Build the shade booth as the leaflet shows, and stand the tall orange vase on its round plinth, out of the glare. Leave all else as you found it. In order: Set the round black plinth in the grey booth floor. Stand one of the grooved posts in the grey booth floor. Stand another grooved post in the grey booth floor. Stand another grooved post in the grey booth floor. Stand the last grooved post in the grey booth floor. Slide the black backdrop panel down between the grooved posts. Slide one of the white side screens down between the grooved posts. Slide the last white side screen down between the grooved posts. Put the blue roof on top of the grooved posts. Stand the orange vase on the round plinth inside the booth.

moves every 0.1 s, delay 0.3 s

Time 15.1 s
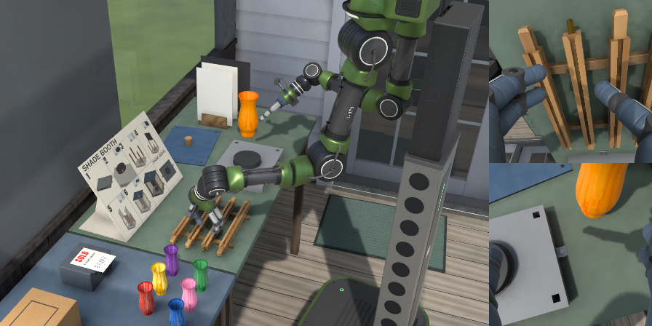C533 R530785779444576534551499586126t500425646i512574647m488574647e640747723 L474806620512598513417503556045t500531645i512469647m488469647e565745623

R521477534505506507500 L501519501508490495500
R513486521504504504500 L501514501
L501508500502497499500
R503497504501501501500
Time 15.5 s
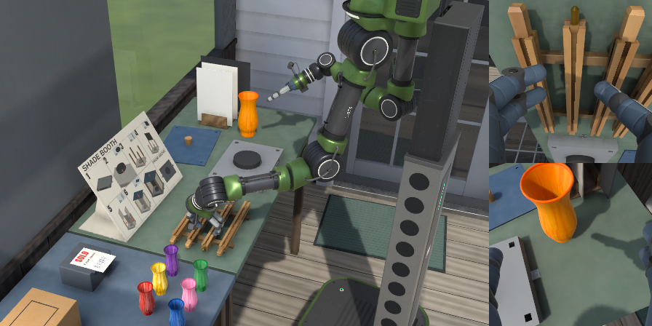C533 R540772798438564546560501580126t500425646i512574647m488574647e641747721 L474810621518593532408504539045t500531645i512469647m488469647e562744621

hold
hold
hold
L501507500t500496500i500505500m500505500
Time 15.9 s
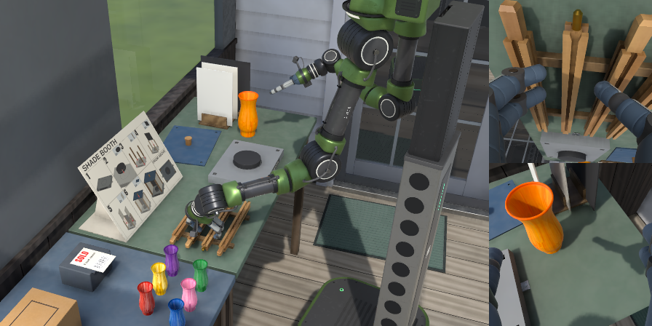C533 R543768803438561550562500578126t500425646i512574647m488574647e641747721 L474814622518591537406505535045t500531645i512469647m488469647e561744620

L501515500
L501522500t500496500i500505500m500505500
L501523500t500496500i500505500m500505500
L501520500t500496500i500505500m500505500
L501515500t500496500i500505500m500505500
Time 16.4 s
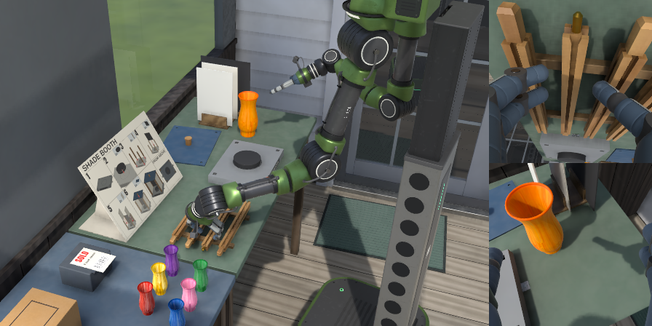C533 R543768803438561550563500578126t500425646i512574647m488574647e641747721 L474816622518591536406505535039t500529645i512473647m488473647e560744620

Lt500496500i500505500m500505500
Lt500496500i500505500m500505500
Lt500496500i500505500m500505500
L501500500t500496501i500505500m500505500
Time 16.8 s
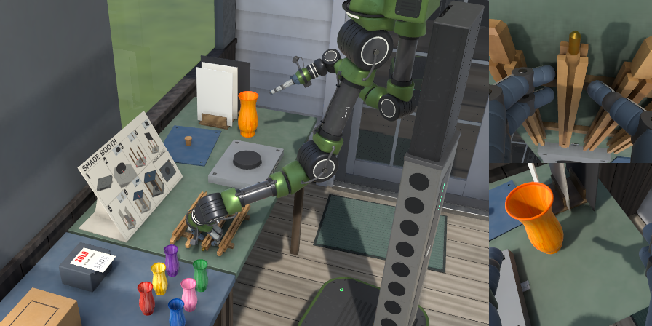C533 R543768803438561550563500578126t500425646i512574647m488574647e641747721 L474823622518591537406505535029t500524645i512478647m488478647e558743619

Lt500496501i500505500m500505500
Lt500499500i500501500m500501500
Lt500490496i500508497m500508497
Lt500481490i500515493m500515493
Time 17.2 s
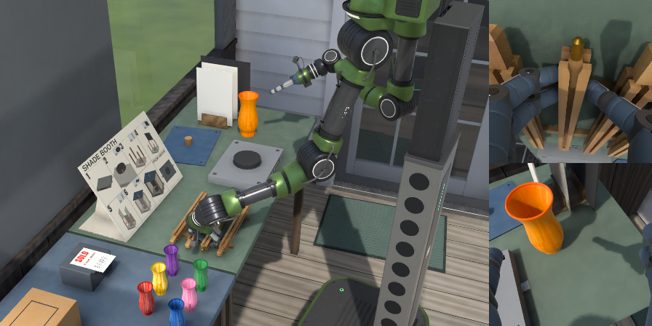C533 R543768803438561550563500578126t500425646i512574647m488574647e641747721 L474824622518591536406505535020t500520645i512483647m488483647e558743619

Rt500504500i500496499m500496500 L501498500t500475487i500520491m500521491
Rt500512500i500488499m500488500 L501488500i500520491m500520491
Rm500488500 L501476502499501502500i500520491m500520491
Rt500511500i500489500m500489500 L501466509498505506500t500477489
Rt500511500i500488500m500489500 L501461518496509510500
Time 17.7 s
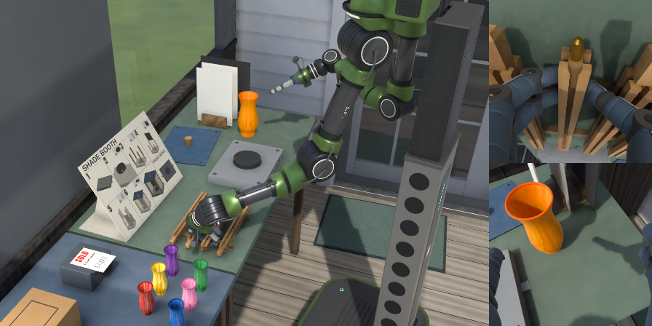C533 R543768803438561550563500578126t500426646i512572647m488573647e641747721 L474824622518591536406505535016t500518644i512485646m488485646e558743619

Rt500511500i500488500m500489500 L500459527494513514500
Rt500511500i500488500m500489500 L500460535492515517500
Rt500511500i500488500m500489500 L499463540491516518500
Rt500511500i500488500m500489500 L499465542491516519500
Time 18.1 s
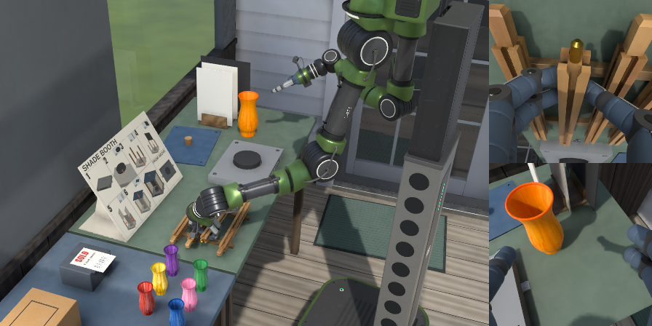C533 R543768803438561550563500578100t500441646i512557647m488558647e641747721 L473816624515593534408501538015t500517644i512485646m488485646e562744621

Rt500511500i500488500m500489500 L499466543492517519500
Rt500511500i500488500m500488500 L499466543492517519500
Rt500512500i500488500m500488500 L499466543492517519500
Rt500512500i500488500m500488500 L499466543492517519500
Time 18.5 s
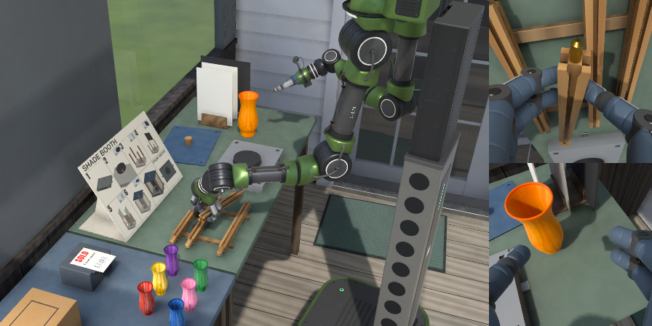C533 R543768803438561550563500578072t500454646i512543647m488544647e641747721 L473804635502597523416489553015t500517644i512485646m488485646e571746626

Rt500507500i500495500m500495500 L499465541492517519500
Rt500506500i500495500m500494500 L499464540492517519500
Rt500505498i500497499m500496499 L499462539492517519500
Rt500512497i500491498m500490498 L500461538492517519500
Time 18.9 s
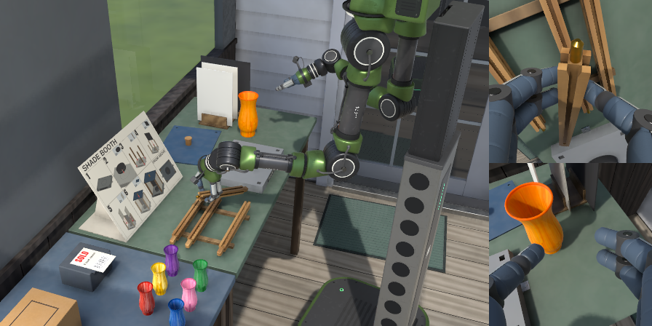C533 R543768803438561550563500578044t500468646i512529647m488531647e641747721 L471794648486598514431480569015t500517644i512485646m488485646e578747628

Rt500504499i500498499m500498499 L501461538492517519500
Rt500508498i500495499m500494499 L502460538492517520500
Rt500495501i500503501m500502501 L503461540492516520500
Rm500502501 L504463542492516520500
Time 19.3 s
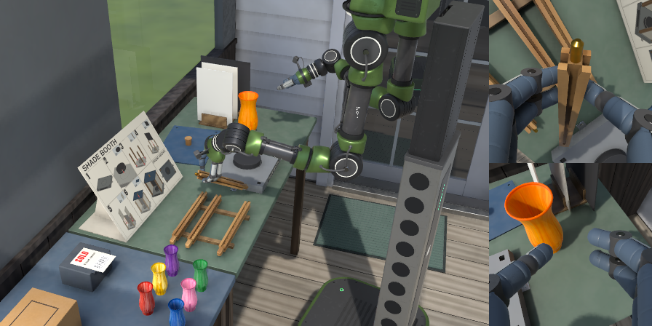C533 R543768803438561550563500578030t500476645i512523646m488524646e641747721 L470783660468594509449475582015t500517644i512485646m488485646e582747628

Rt500494502 L506465544492516520500
L507467547492516520500
L508470549492516520500
L509472551492516520500
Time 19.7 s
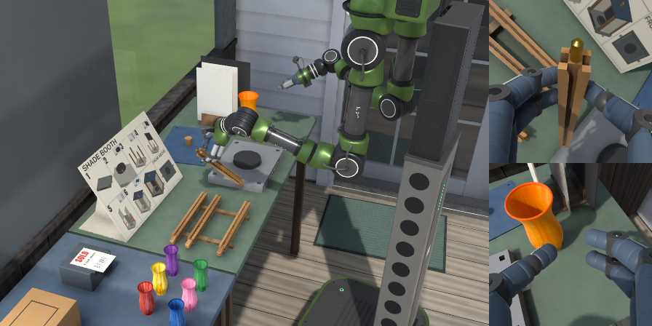C533 R543768803438561550563500578025t500479644i512521646m488521646e641747721 L470772671452588508468474591015t500517644i512485646m488485646e584747628

L509475552492516521500
L510477553492515521500
L510480553492515521500
L511484553492515521500
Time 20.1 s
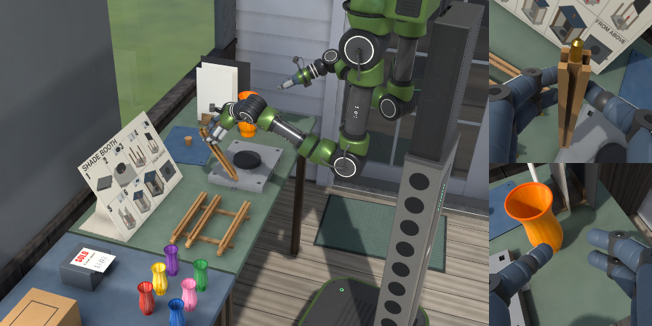C533 R543768803438561550563500578032t500475646i512523646m488523647e641747721 L472761688434575510492479597015t500517644i512485646m488485646e584747628

L510490550492515520500
L509495545493514519500
L507503534494512516500
L506508523495510512500
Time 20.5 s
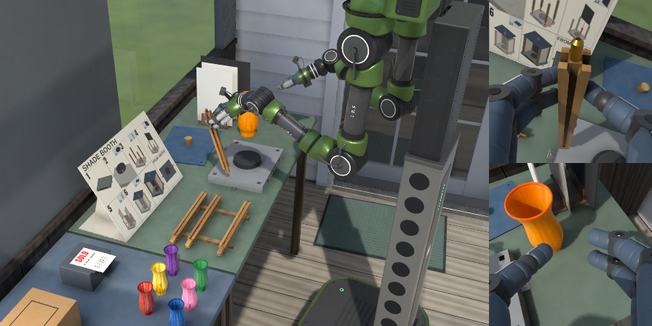C533 R543768803438561550563500578032t500475646i512523646m488523647e641747721 L474754704421560515511489599015t500517644i512485646m488485646e582747629

L504509512497506508500
hold
hold
hold
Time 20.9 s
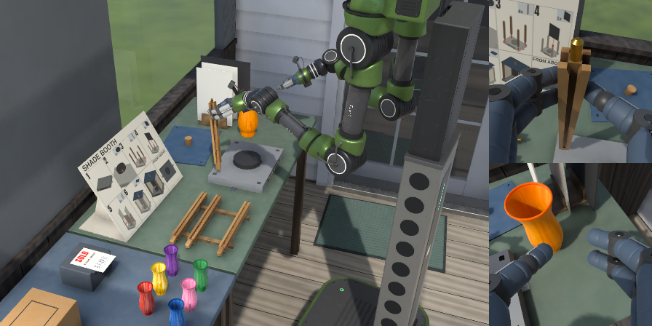C533 R543768803438561550563500578032t500475646i512523646m488523647e641747721 L476754717414546522525500597015t500517644i512485646m488485646e581747630

Lt500477490i500521491m500521491
hold
L501500499
L501502498501501501500
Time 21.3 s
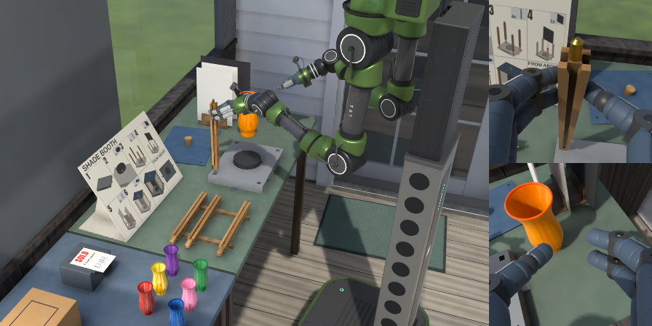C533 R543768803438561550563500578032t500475646i512523646m488523647e641747721 L476755718413543524528502596015t500517644i512485646m488485646e582747630

L501506498501501502500
L501508498
L500508498
L500507499
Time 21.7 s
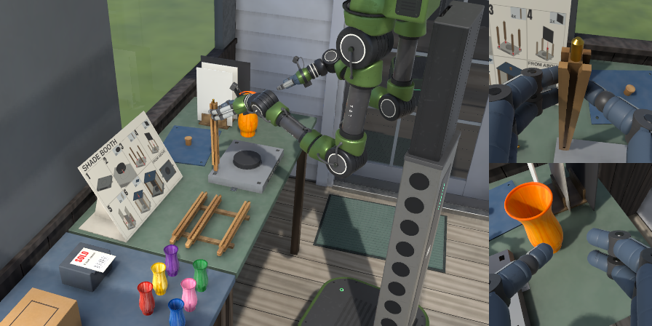C533 R543768803438561550563500578032t500475646i512523646m488523647e641747721 L476755718413543524528502596015t500518644i512485646m488485646e582747630

L500507499
L501509499
L501510499
L501513499
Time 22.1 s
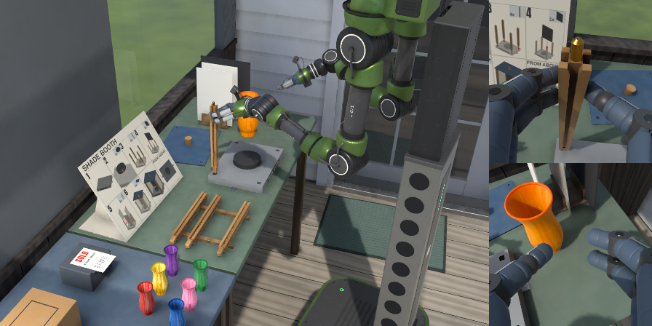C533 R543768803438561550563500578032t500475646i512523646m488523647e641747721 L476758718412541525529502596015t500518644i512485646m488485646e583747629

L501517498
L502522498
L501524498
L501524499
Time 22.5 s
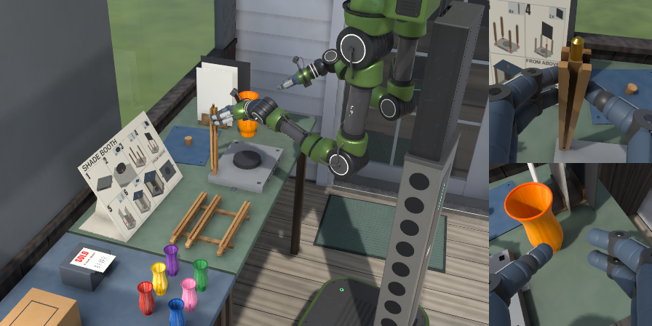C533 R543768803438561550563500578032t500475646i512523646m488523647e641747721 L476760718412541525529502596015t500518644i512485646m488485646e583747629

L501522499
L501518499
hold
L502505498
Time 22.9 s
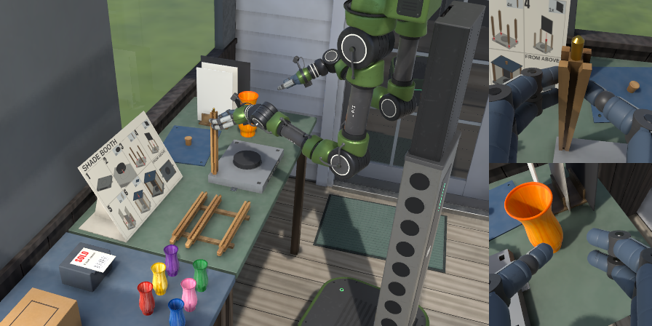C533 R544768803438561550563500578032t500475646i512523646m488523647e641747721 L476765718412540525529502596015t500518644i512485646m488485646e583747629

L501500498t500476488i500520491m500520491
L501499499
L500499499
hold
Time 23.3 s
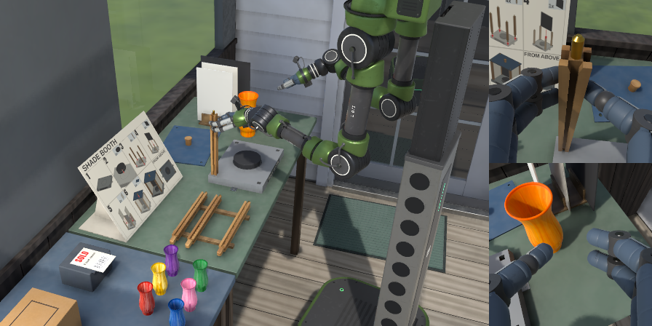C533 R544768803438561550563500578032t500475646i512523646m488523647e641747721 L476767718412540525528502596015t500518644i512485646m488485646e583747628

hold
hold
R499488504503502502500 L501500499t500488495i500510496m500510496
R496477510505505503500 L501501499t500499500i500501500m500501500
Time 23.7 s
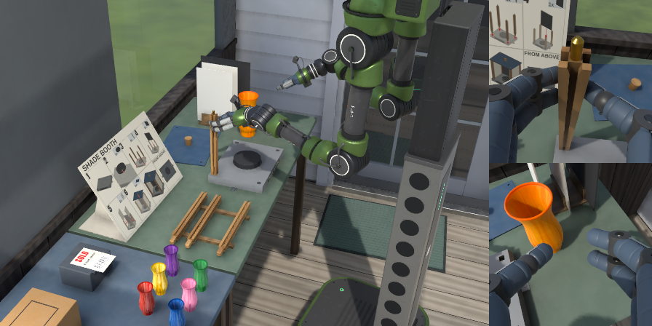C533 R543769803438561550563500578032t500475646i512523646m488523647e641747721 L476767718412541525529502596015t500517644i512485646m488485646e583747628

R492461517509509505500 Lt500501500i500499500m500499500
R490452521510511506500 L502500499t500502500i500498500m500497500
R490454520510510507500 L510492496497504502500t500503500i500497500m500497500
R492461516508508506500 L518484492495508504500t500508500i500490500m500490500
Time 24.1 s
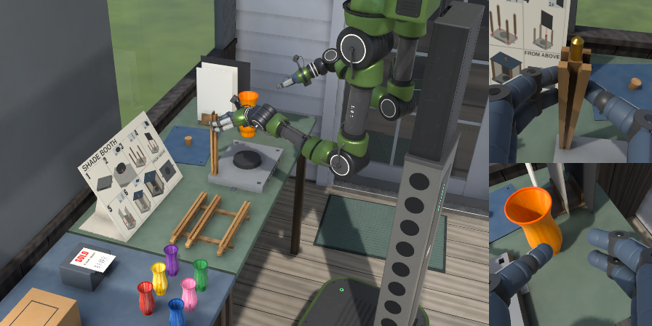C533 R543766804438559552564500577032t500475646i512523646m488523647e640747721 L476767718412541525529502596017t500518644i512484646m488484647e583747628

R496475509506505504500 L519484489491514507500t500514501i500487500m500487500
R499485504 L515491489489517508500t500509501
L509500489488520509500
L504505490487521510500
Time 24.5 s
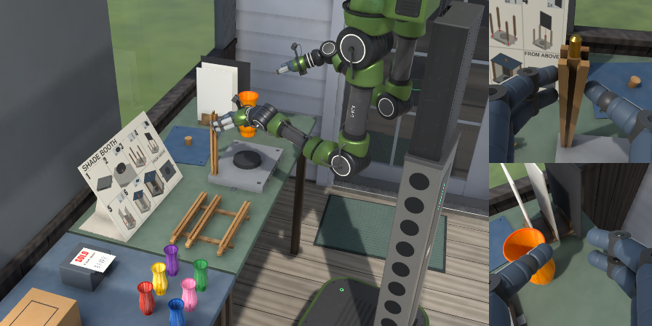C533 R540753811441549563572497570032t500475646i512523646m488523647e639747723 L478766717413541527531505595026t500523645i512480647m488480647e585747627

L502509490487521510500
R500500500 L501511491487521510500
L500512490487521510500
L500512490487521510500
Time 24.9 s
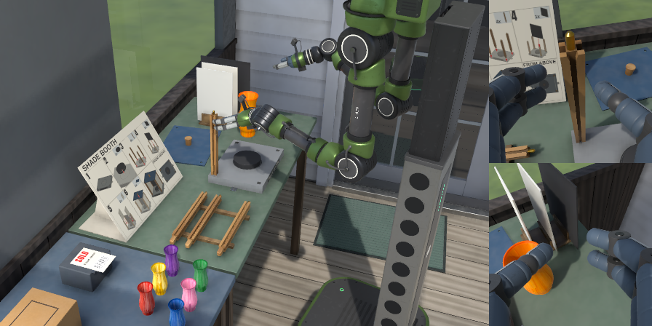C533 R539749812441546566573496568032t500475646i512523646m488523647e638747724 L482764714416537539548519586045t500532646i512470647m488469647e588747624

L499513490487521510500
L499513490487521509500
L498514490487521509500
L498514490488522509500
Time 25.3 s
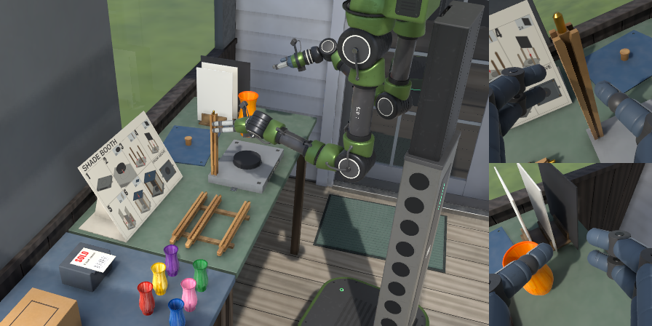C533 R539749812441546566573496568032t500475646i512523646m488523647e638747724 L482768712422535552562537569045t500532646i512469647m488469647e588747625

L498514490488522509500
L498514490488521510500
L499514490487521510500
L499513490487521510500
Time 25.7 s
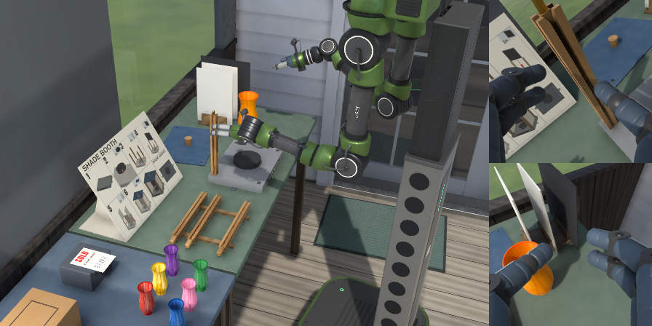C533 R539749812441546566573496568032t500475646i512523646m488523647e638747724 L481772709432535564571552547045t500532646i512469647m488469647e585747627

L499513489487522509500
L498513489488522509500
L498514489488522509500
L499514489488521509500
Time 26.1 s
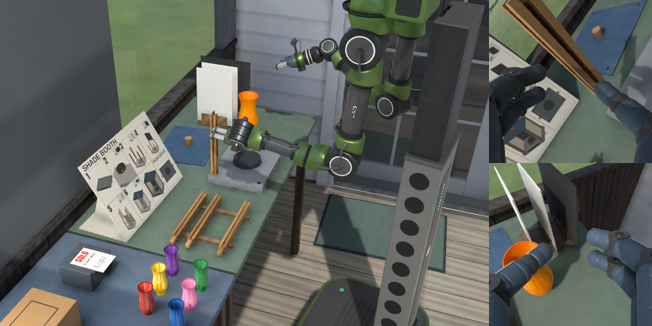C533 R539749812441546566573496568032t500475646i512523646m488523647e638747724 L481777707444538574573564523045t500532646i512469647m488469647e580747629

L499513489488521510500
L499513489488522510500
L500512489488522509500
L500512488489522509500
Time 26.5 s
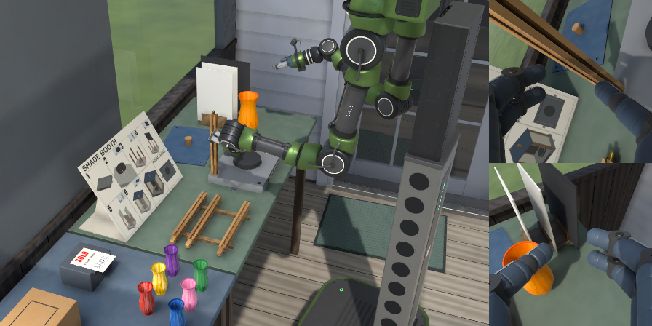C533 R539749812441546566573496568032t500475646i512523646m488523647e638747724 L481781704458543580569573497045t500532646i512469647m488469647e574746631

L500511488489522509500
L501511488489523509500
L501511488489523508500
L501511488489523508500
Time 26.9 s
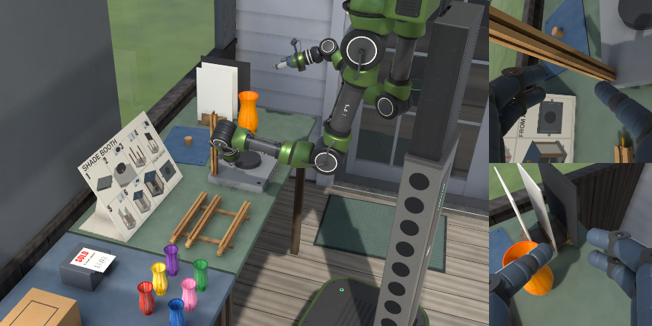C533 R539749812441546566573496568032t500475646i512523646m488523647e638747724 L481785700473550583557577472045t500532646i512469647m488469647e568746633

L501510488489523508500
L501509488489523508500
L501508488489523508500
L502508488489523507500
